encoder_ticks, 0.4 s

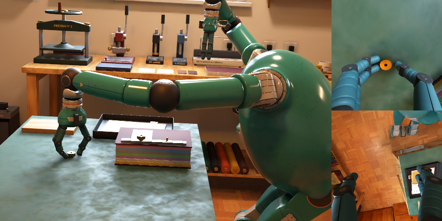R joints 136 89 -54 125 137 -112 -10, 308 -226 280, 0 0 -100, 0 100 0, 126, tips 0 -75 146, 12 74 147, -12 74 147. L joints 100 65 -61 56 86 -93 56, 647 389 17, 1 0 -100, -74 -67 -1, 31, tips 0 25 145, 12 -23 146, -12 -23 147. Torso joints 366. Base. Camera 79 1731 538, 19 -95 -25, -98 -21 5
3599,3057,1434,3469,3602,774,1937,126,0,-75,146,12,74,147,-12,74,147,3185,2785,1356,2686,3027,991,2680,31,0,25,145,12,-23,146,-12,-23,147,366,0,0,2048

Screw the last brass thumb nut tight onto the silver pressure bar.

3599,3057,1434,3468,3601,774,1937,126,0,-75,146,12,74,147,-12,74,147,3184,2785,1356,2686,3027,992,2680,16,0,16,145,12,-16,146,-12,-15,147,366,0,0,2048
